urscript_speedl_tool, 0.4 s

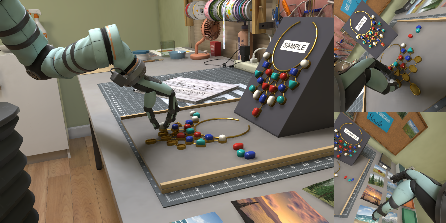R 23 -39 451, 0 100 0, 100 0 -10, 81, tips 13 -10 103, 18 89 104, 3 90 105. L -28 247 698, 1 100 0, -94 1 -34, 11, tips 13 -26 104, 18 -45 105, 4 -53 105. Camera 286, -2 30 95, 100 7 0

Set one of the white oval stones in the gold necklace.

speedl(in_tool([0.000, 0.000, 0.000, 0.00, 0.00, 0.00]), a=5) # right
rq_move(0) # right
set_thumb([0.000, 0.000, 0.000]) # right
set_index([0.000, 0.000, 0.000]) # right
set_middle([0.000, 0.000, 0.000]) # right
speedl(in_tool([0.004, -0.003, 0.025, 0.00, 0.00, 0.07]), a=5) # left
rq_move(255) # left
set_thumb([0.000, 0.000, 0.000]) # left
set_index([0.000, 0.000, 0.000]) # left
set_middle([0.000, 0.000, 0.000]) # left
